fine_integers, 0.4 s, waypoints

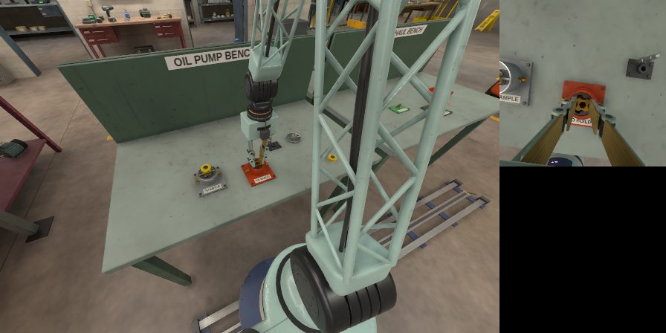R 523 -64 71, 0 0 -100, 0 -100 0, 33. Base. Camera 51 179 636, 60 -26 -76, -40 -92 0
52253,-6359,7124,31405,34,58,3302,0,0,0

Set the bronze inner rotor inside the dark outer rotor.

52251,-6356,7177,31413,-167,-10,4802,1,-38,-3
